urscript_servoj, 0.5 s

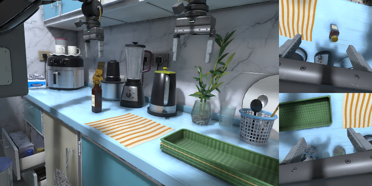R joints 136 33 -134 93 -72 36 137, 544 -346 309, 1 2 -100, -6 100 1, 96. L joints 125 20 -105 100 -80 30 166, 513 140 308, 3 -3 -100, 6 100 -3, 106. Torso joints 801. Camera 9 -601 297, 74 65 -19, 66 -75 5
servoj([2.3769, 0.5797, -2.3377, 1.6184, -1.2649, 0.6347, 2.3967]) # right
rq_move(33) # right
servoj([2.1733, 0.3421, -1.8303, 1.7388, -1.3891, 0.5262, 2.8892]) # left
rq_move(9) # left
set_torso([0.801])

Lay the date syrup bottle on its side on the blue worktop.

servoj([2.2230, 0.6445, -2.2452, 1.6413, -1.1499, 0.5017, 2.0549]) # right
rq_move(72) # right
servoj([2.0983, 0.6703, -1.9080, 1.9531, -1.0382, 0.2960, 2.4125]) # left
rq_move(19) # left
set_torso([0.802])
